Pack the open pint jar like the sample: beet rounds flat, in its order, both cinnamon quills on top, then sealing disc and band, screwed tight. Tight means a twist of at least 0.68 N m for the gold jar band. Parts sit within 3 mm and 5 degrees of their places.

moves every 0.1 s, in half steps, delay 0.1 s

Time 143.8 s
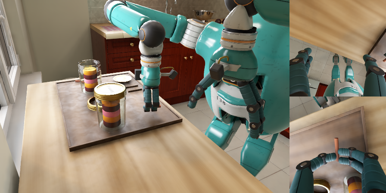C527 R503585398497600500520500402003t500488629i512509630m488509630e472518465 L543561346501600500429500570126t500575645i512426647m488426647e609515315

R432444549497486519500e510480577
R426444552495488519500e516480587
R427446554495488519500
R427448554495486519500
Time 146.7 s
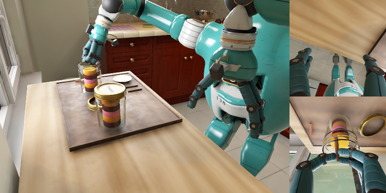C527 R446562437457586474552500415003t500488629i512509630m488509630e493519523 L543561346501600500429500570126t500575645i512426647m488426647e609515315

Rt500499500i500501500m500501500
Rt500498500i500502500m500502500
Rt500496500i500504500m500504500
Rt500497500i500504500
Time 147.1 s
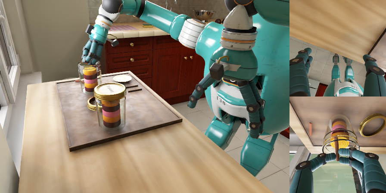C527 R446562437457586474552500415005t500487629i512510630m488510631e493519523 L543561346501600500429500570126t500575645i512426647m488426647e609515315

Rm500503500
Ri500502500
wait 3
R500494500
R500486500500502500500t500496500i500504500m500504500
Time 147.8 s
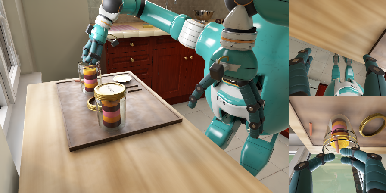C527 R446562437457586474552500415012t500485629i512514631m488514631e493519523 L543561346501600500429500570126t500575645i512426647m488426647e609515315

R500482500500512498500
R500482500501526496500i500504500
R498480502501546494500
R497476505501560492500
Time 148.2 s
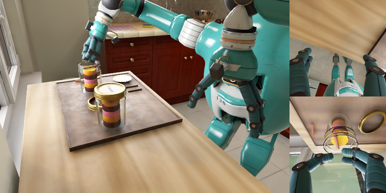C527 R446559437456587479543500410018t500481629i512517631m488517631e491518521 L543561346501600500429500570126t500575645i512426647m488426647e609515315

R496476509498568490500
R494478511496570491500
R492480514496570491500
R493482516496570491500
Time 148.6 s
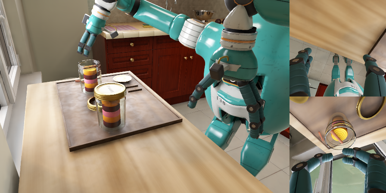C527 R444554439457590499496497400020t500481629i512518631m488518631e485516512 L543561346501600500429500570126t500575645i512426647m488426647e609515315

R491484518494570491500
R489486520493568493500e492488477
R489488520491568494500
R490488522491570496500
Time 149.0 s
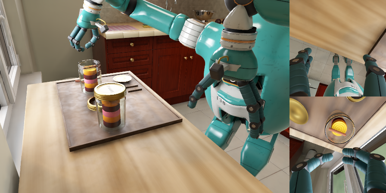C527 R443550444468593516445495416020t500481629i512518631m488518631e481514504 L543561346501600500429500570126t500575645i512426647m488426647e609515315

R488494525491570498500
R486498525489570498500
R488502525488570500500
R488504525490568502500
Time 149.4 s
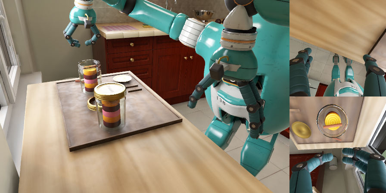C527 R440549449481596523410493456020t500481629i512518631m488518631e480514502 L543561346501600500429500570126t500575645i512426647m488426647e609515315

R488508525490568502500
R490512522491570504500
R491516520491570506500
R491520518491570508500
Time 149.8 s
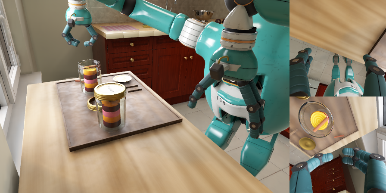C527 R438550454492597522401490508020t500481629i512518631m488518631e480515502 L543561346501600500429500570126t500575645i512426647m488426647e609515315

R493522518492570510500
R495522515492568510500
R496522511494568509500
R496524509496570509500
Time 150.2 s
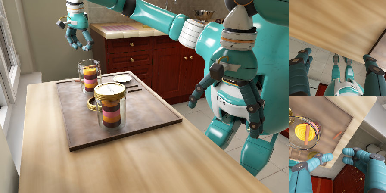C527 R437555458497598519420487558020t500481629i512518631m488518631e481516505 L543561346501600500429500570126t500575645i512426647m488426647e609515315

R496526509498570511500
R496528509498570513500
R497526507498570513500
R499526504500566510500
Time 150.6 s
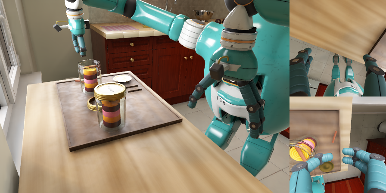C527 R436561460499598517462484591020t500481629i512518631m488518631e482517507 L543561346501600500429500570126t500575645i512426647m488426647e609515315

R499526504501548508500
R499530504501524504500
R499538504500510502500
R498548502
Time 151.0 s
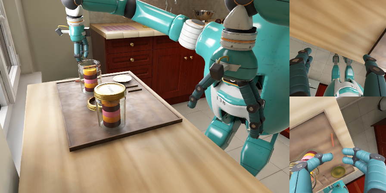C527 R435567461500598518497482598020t500481629i512518631m488518631e482518508 L543561346501600500429500570126t500575645i512426647m488426647e609515315

R498554502
R498554502
R500546500
R500536498
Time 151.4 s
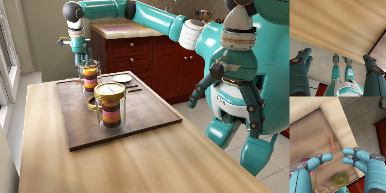C527 R435578461500598518499482598020t500481629i512518631m488518631e482520509 L543561346501600500429500570126t500575645i512426647m488426647e609515315

R500522500
hold
R500502500
hold
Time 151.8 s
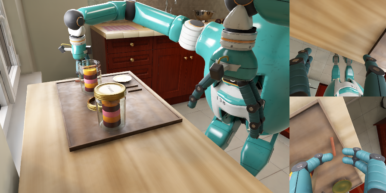C527 R435583461500598518498482598020t500481629i512518631m488518631e482520509 L543561346501600500429500570126t500575645i512426647m488426647e609515315

R500500500
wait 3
R503510495498496500500t500501500
R506520489496492499500i500499500m500499500
R504526491
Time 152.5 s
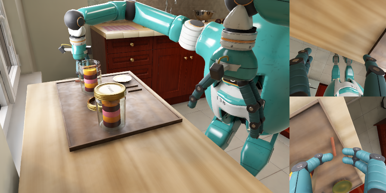C527 R435584461499598517497483598020t500481629i512518631m488518631e482520509 L543561346501600500429500570126t500575645i512426647m488426647e609515315

R502528498500498500500t500503500i500497500m500497500
R500522500t500502499i500499499m500499499
R500512500t500502500i500498500m500498500
R498506500t500501499i500499499m500499499
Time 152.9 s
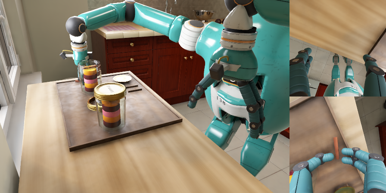C527 R436590460499599516495484598016t500483629i512516630m488516631e481521509 L543561346501600500429500570126t500575645i512426647m488426647e609515315

Rt500500501i500499501m500499501
Rt500501500i500499500m500499500
Rt500502501i500497501m500497501
Rt500504500i500495500m500495500
Rt500504500i500495500m500495500
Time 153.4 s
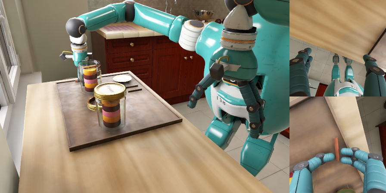C527 R436591460499599516495484599013t500484629i512515631m488514631e481521509 L543561346501600500429500570126t500575645i512426647m488426647e609515315

Rt500504500i500495500m500495500
Rt500504500i500495500m500495500
Ri500495500m500495500
Rt500500499i500499499m500499499
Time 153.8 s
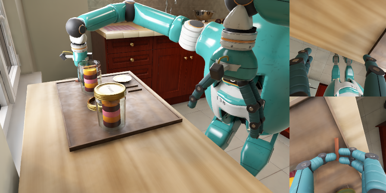C527 R436590460499599516495484599004t500488630i512510631m488510631e481521509 L543561346501600500429500570126t500575645i512426647m488426647e609515315

Rt500502497i500498498m500498498
Rt500503497
Rt500504497i500497498m500497498
Rt500504498i500497499
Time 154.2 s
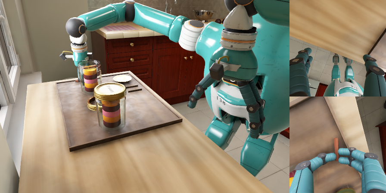C527 R436590460499599516495484599004t500488629i512509631m488509631e481521509 L543561346501600500429500570126t500575645i512426647m488426647e609515315

hold
hold
R498492502
R497484507500498500500
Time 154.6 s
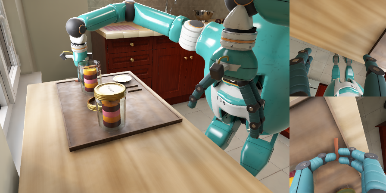C527 R436590460499599516495484598004t500488630i512509631m488509631e481521509 L543561346501600500429500570126t500575645i512426647m488426647e609515315

R494474511500494500500
R492468514500488498500
R491464516501476496500
R491460516501460494500
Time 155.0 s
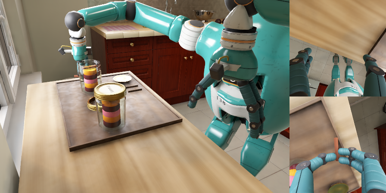C527 R434584462499599516487484598004t500488630i512509631m488509631e482521510 L543561346501600500429500570126t500575645i512426647m488426647e609515315

R492456514502444491500
R494456511506430491500
R497456505508426490500
R498454498508424490500
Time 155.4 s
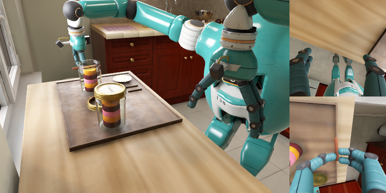C527 R433575465497598519445483582004t500488630i512509631m488509631e483519511 L543561346501600500429500570126t500575645i512426647m488426647e609515315

R501454492509424492500
R504456489509426494500
R507458484511426496500
R509460482511424496500
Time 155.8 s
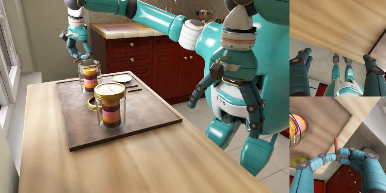C527 R433565463490597522409483538004t500488630i512509631m488509631e483519510 L543561346501600500429500570126t500575645i512426647m488426647e609515315

R510462478512424498500
R512464475512426500500
R515466471510424500500
R515468471511424502500
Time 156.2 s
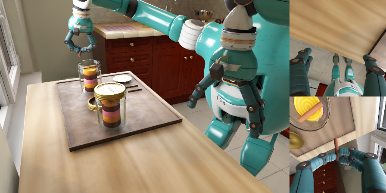C527 R435556458478595521404482480004t500488630i512509631m488509631e483518510 L543561346501600500429500570126t500575645i512426647m488426647e609515315

R517472468511426504500
R518474466509426506500
R518478466507424507500
R518480466507424507500
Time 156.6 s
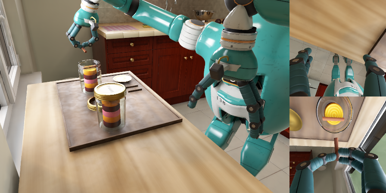C527 R439550451464593511431482430004t500488630i512509631m488509631e484517511 L543561346501600500429500570126t500575645i512426647m488426647e609515315

R520486464505426507500
R519490462504426509500
R519496462502424510500
R520502464502424510500e520504529
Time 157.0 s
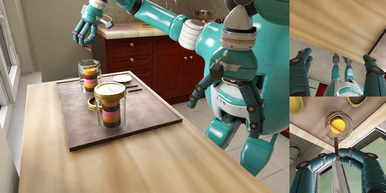C527 R443547442457590492481482403004t500488630i512509631m488509631e487516516 L543561346501600500429500570126t500575645i512426647m488426647e609515315

R517508468500424510500e522508531
R515514471498424509500
R511520480498434509500
R507520484495444507500
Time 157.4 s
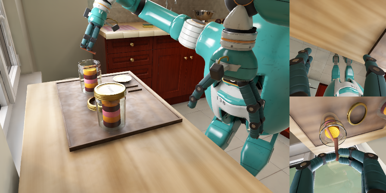C527 R447550435462587468537483409004t500488630i512509631m488509631e492517522 L543561346501600500429500570126t500575645i512426647m488426647e609515315

R504520491497458505500
R502518498499474504500
R500512498498486502500
R500506500
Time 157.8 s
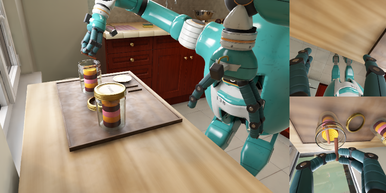C527 R448554433469585457561483423004t500488630i512509631m488509631e495517526 L543561346501600500429500570126t500575645i512426647m488426647e609515315

hold
hold
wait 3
R500514498
R498526498
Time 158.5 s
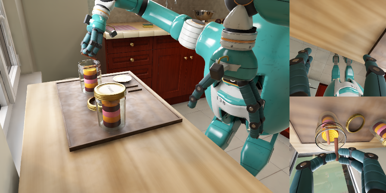C527 R448554433470584456562482423004t500488630i512509631m488509631e496518526 L543561346501600500429500570126t500575645i512426647m488426647e609515315

R498532500
R500530500
R500524500
R500518500
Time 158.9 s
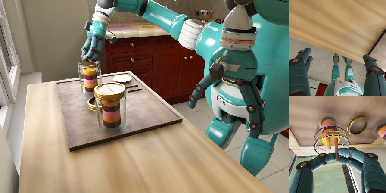C527 R448560433470584456562482423004t500488630i512509631m488509631e496518527 L543561346501600500429500570126t500575645i512426647m488426647e609515315

R500510500
Rt500503498i500497498m500498499
Rt500501500i500499500m500499500
Rt500499500i500501500m500501500
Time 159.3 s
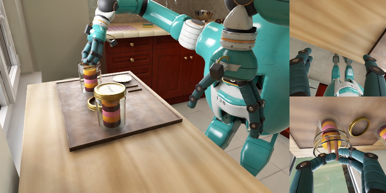C527 R448563433470584456562482423003t500488630i512509631m488509631e496518527 L543561346501600500429500570126t500575645i512426647m488426647e609515315

Rt500497500i500503500m500503500
Rt500496500i500504500m500504500
Rt500497500i500505500m500505500
Rt500499500
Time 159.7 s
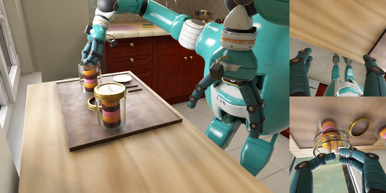C527 R448563433470584456562482423008t500486630i512511631m488511631e496518527 L543561346501600500429500570126t500575645i512426647m488426647e609515315

Rm500502500
hold
hold
R500490500507502495500t500496500i500504500m500504500
R500480500514504489500t500486500i500512500m500512500
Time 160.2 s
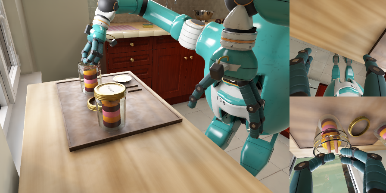C527 R448562433470584456562482423012t500485630i512514631m488514631e496518527 L543561346501600500429500570126t500575645i512426647m488426647e609515315

R498468502525506479500t500485500i500514500m500514500
R499460506535506471500t500489500
R501456506539504470500
R501458506539504470500t500499500
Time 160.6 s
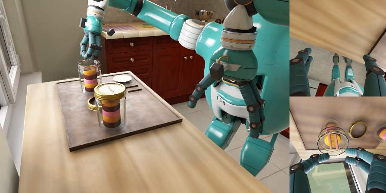C527 R448556434481594473557488419037t500471630i512526631m488526631e488517517 L543561346501600500429500570126t500575645i512426647m488426647e609515315

R501466508534504475500
R501476508525502481500e476488445
R501490506514500489500
R500500502508500497500t500498500i500502500m500502500
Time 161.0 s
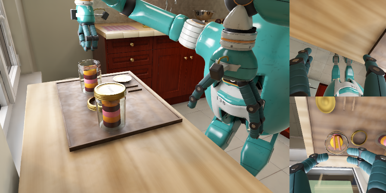C527 R448549436498600497554498416041t500470630i512529631m488528631e480515502 L543561346501600500429500570126t500575645i512426647m488426647e609515315

hold
hold
R500500500
hold
hold
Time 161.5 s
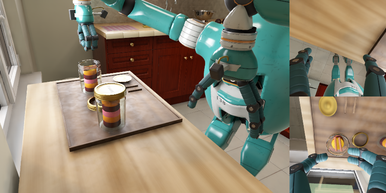C527 R449549437500600501554501416044t500468630i512530631m488530631e479515500 L543561346501600500429500570126t500575645i512426647m488426647e609515315

Rt500498502i500502502m500502502
Rt500490510i500511509m500511509
Rt500476516i500527516m500527516
Rt500463514i500533514m500533514
Rt500471508i500528508m500529508
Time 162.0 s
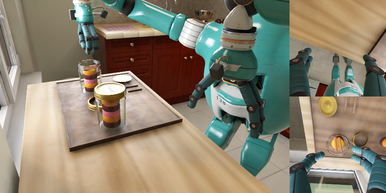C527 R449549437500600501554500416077t500453642i512548644m488548643e479515500 L543561346501600500429500570126t500575645i512426647m488426647e609515315

Rt500481501
Rt500490498i500510499m500510499
Rt500495499
hold
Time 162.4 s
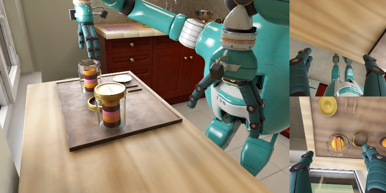C527 R449549437500600501554500416126t500427646i512571647m488571647e479515500 L543561346501600500429500570126t500575645i512426647m488426647e609515315

Rt500499500
R496500509m500501500
R488502523
R480508534500502500500
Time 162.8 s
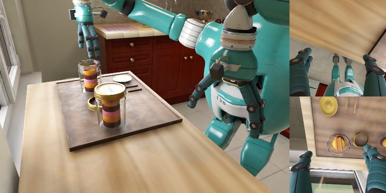C527 R448549438500600501554501416126t500425646i512573647m488574646e479515501 L543561346501600500429500570126t500575645i512426647m488426647e609515315

R475516541
R478524537
R483532528
R491534516
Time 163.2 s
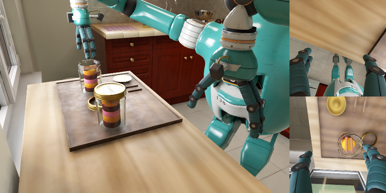C527 R443553446500600500553500415126t500425646i512573647m488574646e481516506 L543561346501600500429500570126t500575645i512426647m488426647e609515315

R497532507
R500524502
R500514500
R500506500
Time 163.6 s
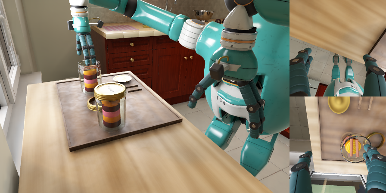C527 R442559447500600501553500415126t500425646i512573647m488574646e482517508 L543561346501600500429500570126t500575645i512426647m488426647e609515315

R500502500
hold
hold
R498508500
R498516500
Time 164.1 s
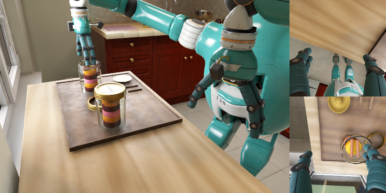C527 R442560447500600500553500415126t500425646i512573647m488574646e482517508 L543561346501600500429500570126t500575645i512426647m488426647e609515315

R500516502
R500514502
R500510500
R500506500
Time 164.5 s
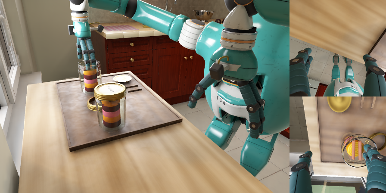C527 R442563448500600500553500415126t500425646i512573647m488574646e482518509 L543561346501600500429500570126t500575645i512426647m488426647e609515315

hold
R498500502
R498500502
R499500504
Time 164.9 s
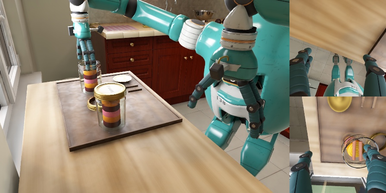C527 R442564448500600500553500415126t500425646i512573647m488574646e482518509 L543561346501600500429500570126t500575645i512426647m488426647e609515315

hold
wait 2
R500498498
R502496498
R502488498498500502500
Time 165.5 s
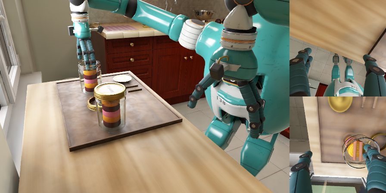C527 R442564448500600500553500415126t500425646i512573647m488574646e483518509 L543561346501600500429500570126t500575645i512426647m488426647e609515315

R500482500495500505500
R500484510494500509500
R499490518494500511500
R500496520496500509500
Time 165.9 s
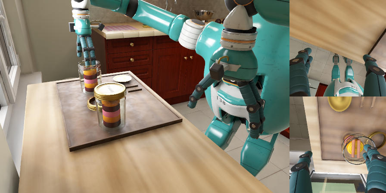C527 R442561449496600497553500415126t500425646i512573647m488574646e484517512 L543561346501600500429500570126t500575645i512426647m488426647e609515315

R499500518497500505500
R498502513498500502500
hold
hold
